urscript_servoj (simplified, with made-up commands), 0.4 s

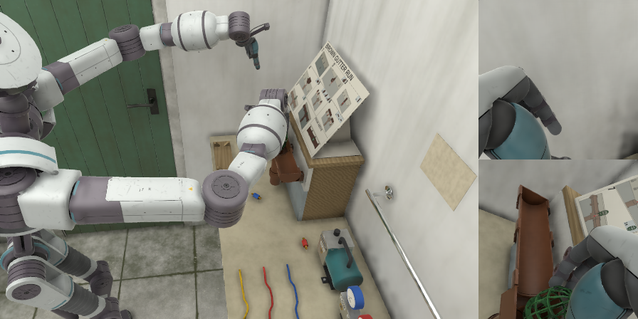R joints 95 25 -79 73 69 -58 4, 898 -13 321, 12 -11 -99, 73 68 1, 39, tips 21 28 153, 34 87 154, 9 87 154. L joints 108 33 -82 68 49 -92 107, 952 306 478, 31 -11 -95, -34 -94 0, 19, tips 22 -31 153, 22 -85 155, 8 -54 93. Torso joints 537. Base. Camera 239 -914 1161, 35 66 -66, 89 -45 2
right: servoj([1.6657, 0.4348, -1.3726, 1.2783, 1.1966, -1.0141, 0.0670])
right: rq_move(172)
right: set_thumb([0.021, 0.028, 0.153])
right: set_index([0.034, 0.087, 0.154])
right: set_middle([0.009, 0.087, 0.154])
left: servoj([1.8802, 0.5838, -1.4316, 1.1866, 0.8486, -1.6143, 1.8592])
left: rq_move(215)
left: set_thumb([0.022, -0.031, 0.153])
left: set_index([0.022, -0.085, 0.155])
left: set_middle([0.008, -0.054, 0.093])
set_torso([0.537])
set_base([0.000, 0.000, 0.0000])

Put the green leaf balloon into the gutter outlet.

right: servoj([1.6601, 0.4368, -1.3742, 1.2817, 1.1902, -1.0054, 0.0651])
right: rq_move(203)
right: set_thumb([0.022, 0.036, 0.151])
right: set_index([0.033, 0.083, 0.153])
right: set_middle([0.009, 0.083, 0.153])
left: servoj([1.8788, 0.5833, -1.4321, 1.1854, 0.8489, -1.6136, 1.8588])
left: set_index([0.022, -0.086, 0.155])
set_base([0.000, 0.000, 0.0002])
